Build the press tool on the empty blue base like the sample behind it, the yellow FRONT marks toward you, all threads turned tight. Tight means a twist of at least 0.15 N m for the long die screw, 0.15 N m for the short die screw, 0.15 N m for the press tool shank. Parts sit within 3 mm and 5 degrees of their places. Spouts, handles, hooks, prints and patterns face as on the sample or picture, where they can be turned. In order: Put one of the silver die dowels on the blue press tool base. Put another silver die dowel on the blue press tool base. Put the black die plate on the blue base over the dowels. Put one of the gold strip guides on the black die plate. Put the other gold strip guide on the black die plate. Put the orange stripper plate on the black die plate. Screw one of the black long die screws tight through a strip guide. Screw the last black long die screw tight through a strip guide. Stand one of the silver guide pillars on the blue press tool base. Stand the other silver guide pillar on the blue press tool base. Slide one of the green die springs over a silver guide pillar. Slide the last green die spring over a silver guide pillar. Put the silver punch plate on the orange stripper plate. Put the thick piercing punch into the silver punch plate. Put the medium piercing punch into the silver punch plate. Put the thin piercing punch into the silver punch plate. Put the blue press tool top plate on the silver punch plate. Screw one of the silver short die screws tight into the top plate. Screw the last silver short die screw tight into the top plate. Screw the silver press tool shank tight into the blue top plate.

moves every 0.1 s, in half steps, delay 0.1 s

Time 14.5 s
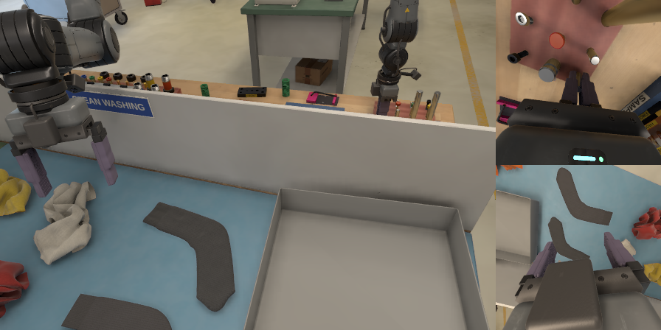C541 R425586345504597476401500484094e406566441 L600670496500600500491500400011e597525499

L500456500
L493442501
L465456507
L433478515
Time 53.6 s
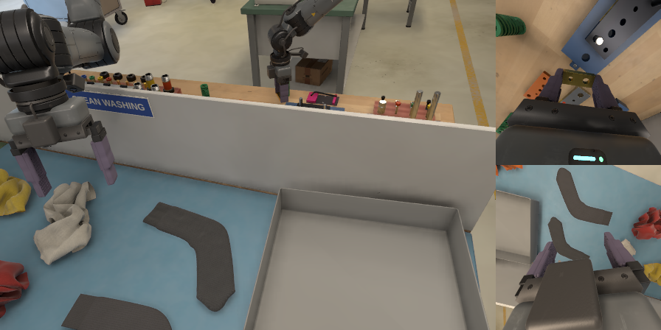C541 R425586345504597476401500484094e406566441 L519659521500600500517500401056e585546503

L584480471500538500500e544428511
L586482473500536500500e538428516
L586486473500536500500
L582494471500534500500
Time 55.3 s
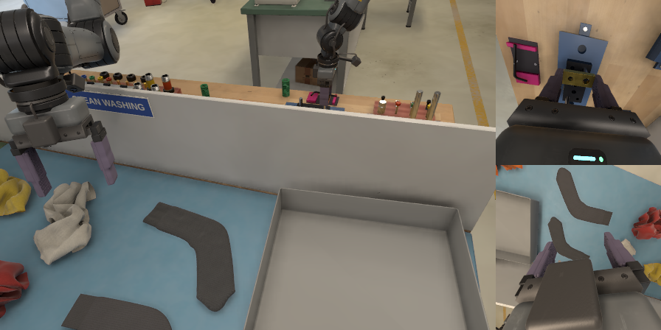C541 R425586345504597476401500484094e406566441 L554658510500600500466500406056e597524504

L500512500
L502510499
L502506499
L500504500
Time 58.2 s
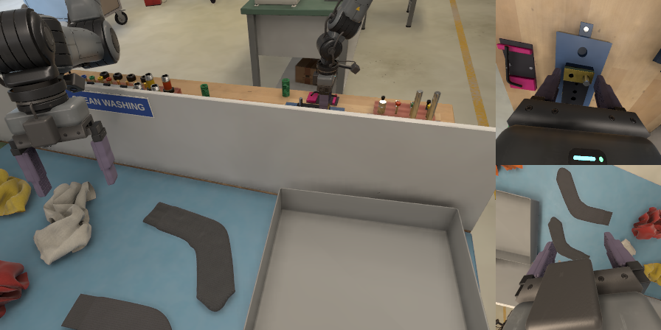C541 R425586345504597476401500484094e406566441 L554663510500600500466500406064e595529503

L442454513500496500500e502494503
L418476519500494500500e488528492
L401498520500494500500
L401510523500494500500
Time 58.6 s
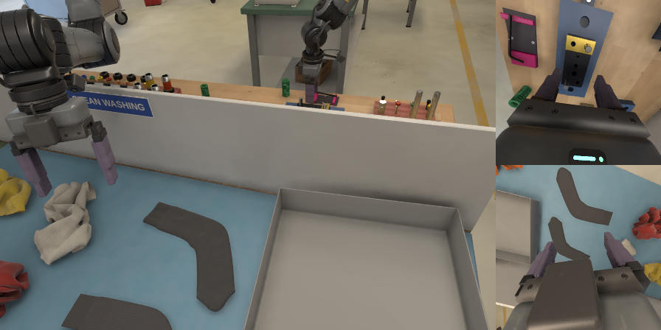C541 R425586345504597476401500484094e406566441 L539655513500600500469500405069e596528504

L401514523500494500500
L401516523500494500500
L399516521500494500500
L399518521500494500500e437572494
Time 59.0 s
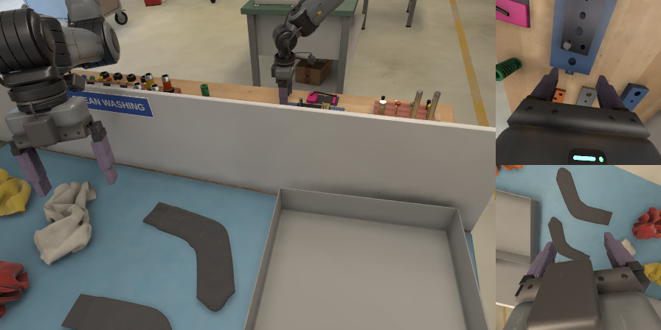C541 R425586345504597476401500484094e406566441 L517659518500600500474500404072e586544502

L401518523500492500500e431568496
L401516523500492500500e427564504
L401516523500494500500e425558508
L401516520500494500500e420554512
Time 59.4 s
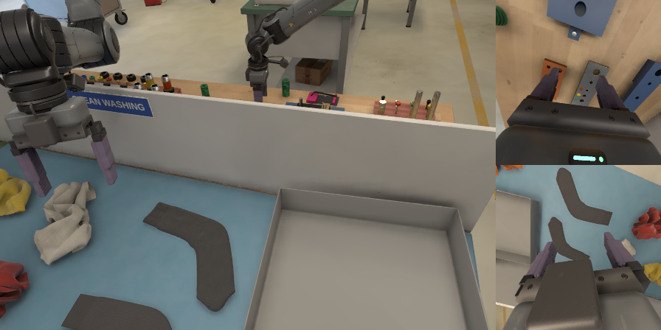C541 R425586345504597476401500484094e406566441 L495662523500600500479500402072e571560502

L399516521500494500500e417548515
L401516523500494500500
L401516523500494500500
L401516523501494502500
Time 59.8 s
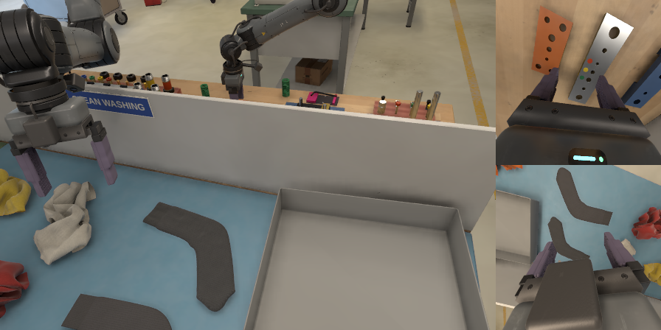C541 R425586345504597476401500484094e406566441 L473666527500600500484500401072e552570506

L401516523500494500500
L402516521500494500500
L405516519500494500500
L415516519500494500500
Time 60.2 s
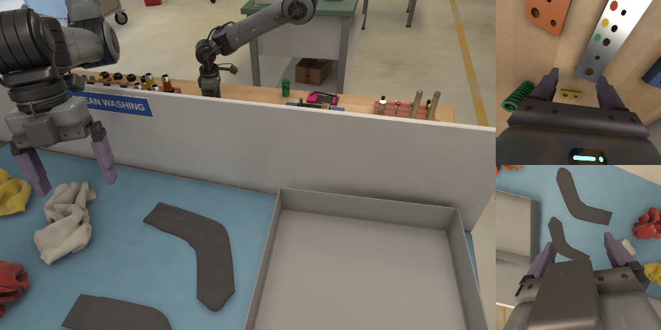C541 R425586345504597476401500484094e406566441 L451670532500600500489500401072e531576512

L431514516
L450512511501498502500
L468510508
L481508505500498500500
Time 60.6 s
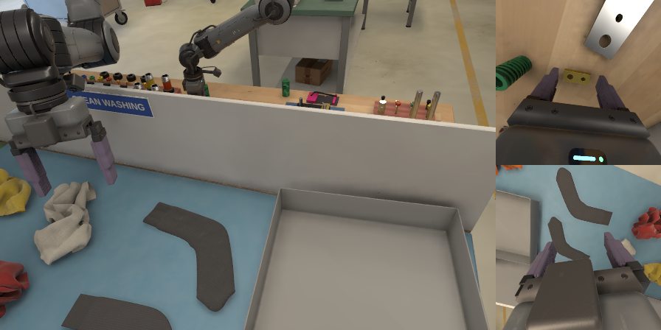C541 R425586345504597476401500484094e406566441 L437673535500600500491500400072e515576517

L488506502
L494506499
hold
hold
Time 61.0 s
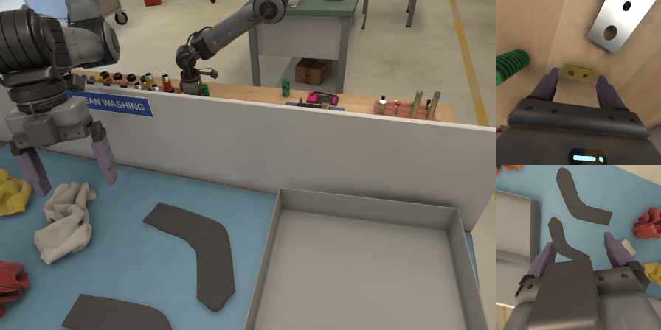C541 R425586345504597476401500484094e406566441 L435674536500600500492500400072e511576518

hold
L503502500
L503508500500502500500
L503510500500504500500
L502510499
L502512499500502500500
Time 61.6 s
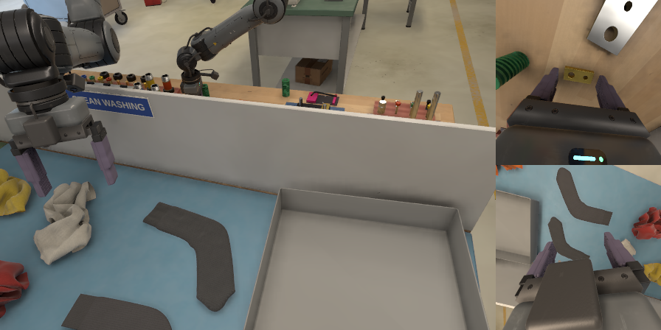C541 R425586345504597476401500484094e406566441 L435676536500600500490500400072e510576518

L500512500
L498510501
L500508500
L500504500
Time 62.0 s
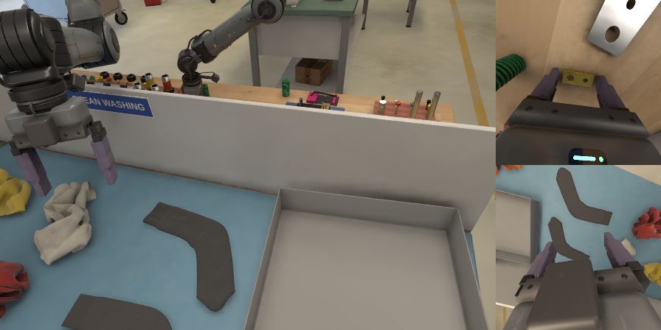C541 R425586345504597476401500484094e406566441 L435678536500600500489500401072e509575518

L500502500
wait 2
L500500500500500500460
L500500500500500500460
L500500500500500500460
hold
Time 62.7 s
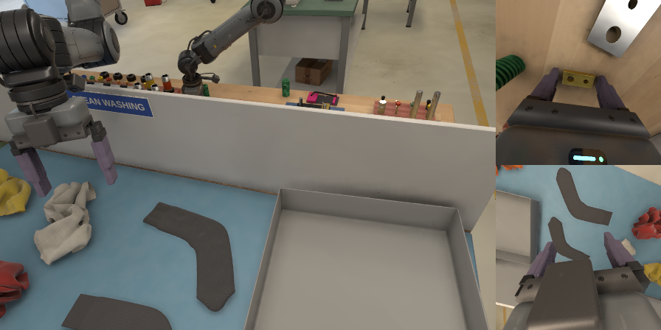C541 R425586345504597476401500484094e406566441 L435679536500600500489500401072e509575518

hold
L500500500500500500460
L500500500500500500490
L500500500500500500490
L500500500500500500490
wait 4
L504488499
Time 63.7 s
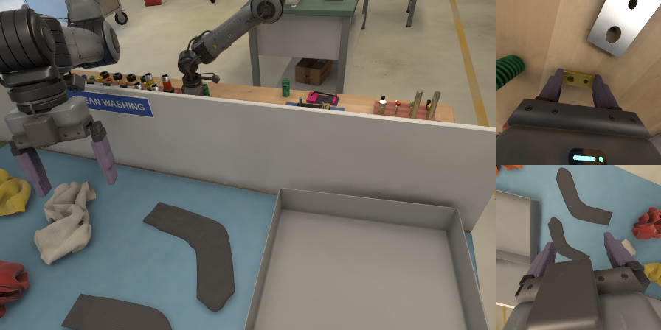C541 R425586345504597476401500484094e406566441 L435679536500600500489500401056e509575518

L512476498
L538468493500502500500
L564466488500506500500
L588470482500506500500
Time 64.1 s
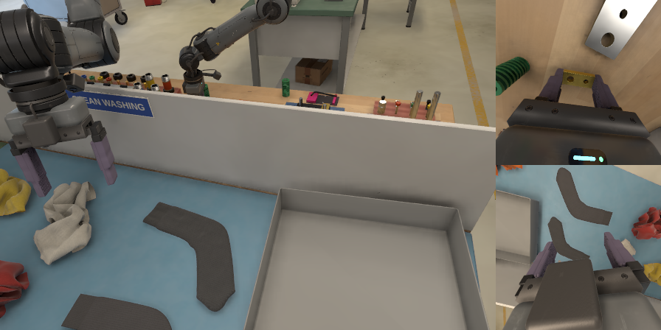C541 R425586345504597476401500484094e406566441 L439674535500600500489500401056e515576517

L598476481500506500500
L602482481499508498500
L602482481499508498500
L603482479500506500500
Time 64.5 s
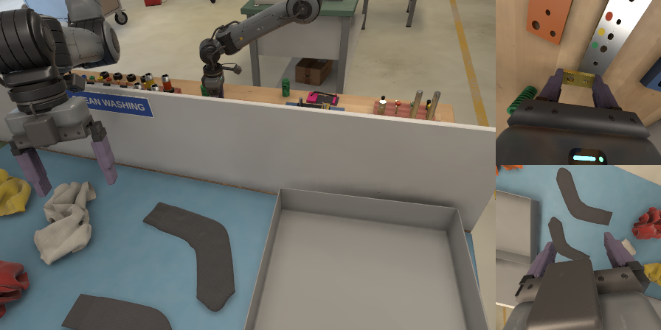C541 R425586345504597476401500484094e406566441 L460669531500600500483500401056e537575510

L605484481500508500500
L605484481500508500500
L603482479500506500500
L605482481500508500500e584448477
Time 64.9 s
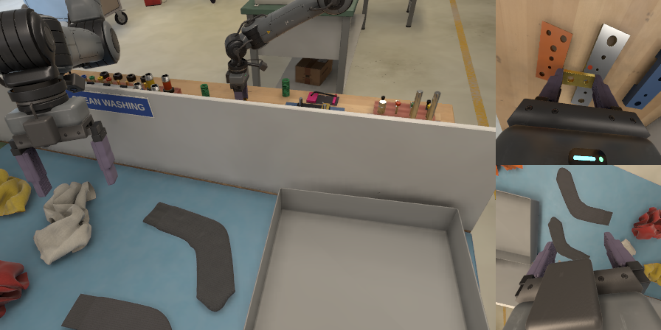C541 R425586345504597476401500484094e406566441 L483665527500600500478500402056e558568504

L605482481500508500500e578444479
L603482479500508500500
L602484481500508500500
L600484482500506500500e568428518
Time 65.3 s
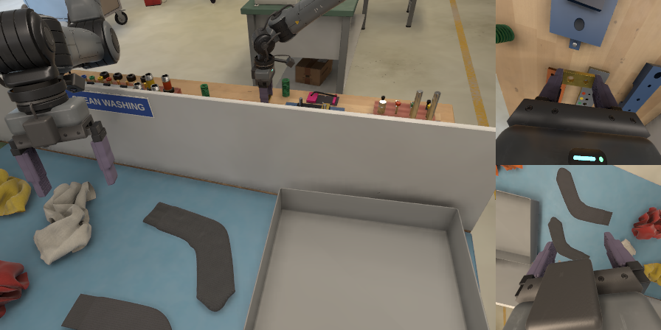C541 R425586345504597476401500484094e406566441 L506661522500600500472500404056e576555501

L595486481500506500500e559428522
L580490488500506500500
L558494487500504500500
L539498492
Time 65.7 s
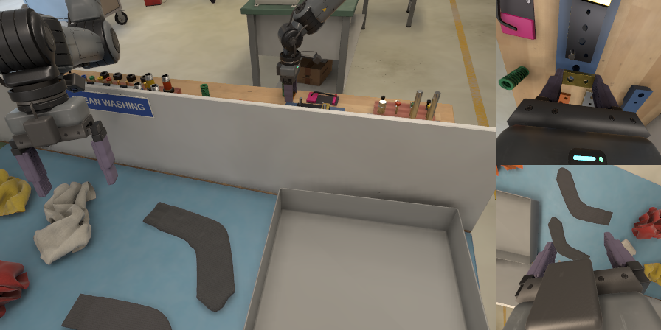C541 R425586345504597476401500484094e406566441 L526658519500600500468500405056e589540504

L526502495499502498500
L513504497
L506504498
hold
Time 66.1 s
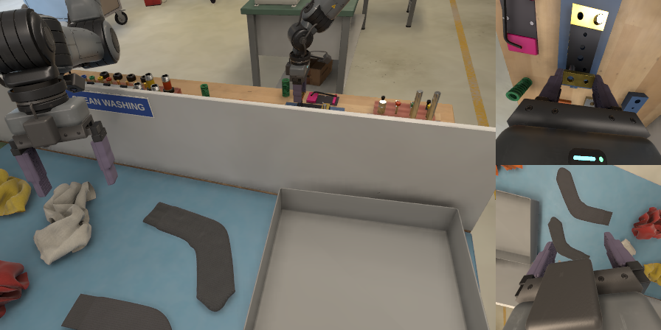C541 R425586345504597476401500484094e406566441 L533658517500600500466500406056e591536504

L500500500
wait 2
L500504500
L500510500
L498510501
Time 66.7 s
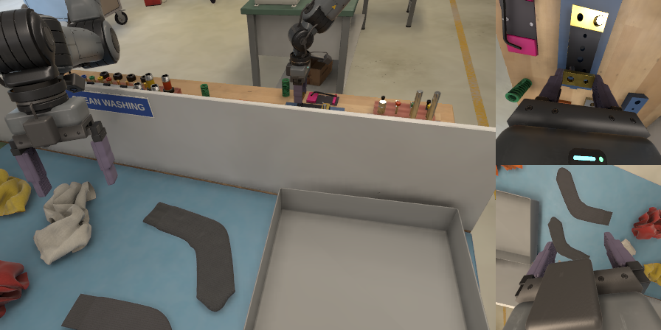C541 R425586345504597476401500484094e406566441 L533659517500600500466500406056e591536504

L500510500
L500506500
L500504500
hold
